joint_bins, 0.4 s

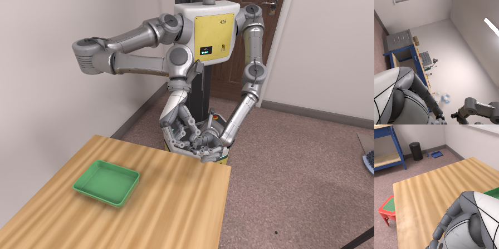R joints 54 77 -53 123 46 -86 154, 674 -381 890, 57 31 -76, 21 -95 -24, 0, tips 18 41 122, 19 59 124, 7 47 77, -11 43 68. L joints 69 -11 -89 34 -68 -50 -108, 676 -368 855, 25 -89 38, -96 -27 -1, 0, tips 17 -39 134, 18 -61 135, 7 -49 68, -11 -47 60. Torso joints 544. Camera 1016 -536 1273, -70 30 -64, 40 92 -1

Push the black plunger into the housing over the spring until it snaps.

123 134 131 139 128 127 133 0 128 128 128 128 128 128 128 128 128 128 128 128 128 128 128 128 128 128 128 0 128 128 128 128 128 128 128 128 128 128 128 128 128
